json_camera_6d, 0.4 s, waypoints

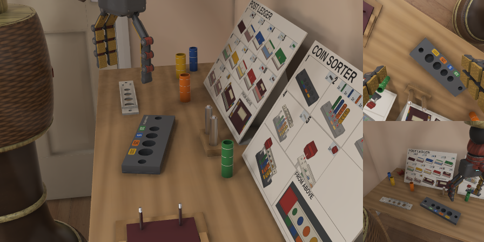R -110 -98 944, 1 90 43, -66 -32 68, 121. Base. Camera 1302, -3 -90 -43
{"arm": {"position": [-0.110, -0.098, 0.944], "rotation": [-0.752, 0.290, -0.592, -0.659, -0.316, 0.682], "gripper": 0.121}, "base": [0.000, 0.000, 0.000]}

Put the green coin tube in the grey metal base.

{"arm": {"position": [-0.018, -0.062, 0.949], "rotation": [-0.489, 0.384, -0.784, -0.872, -0.192, 0.450], "gripper": 0.064}, "base": [0.001, 0.000, 0.000]}
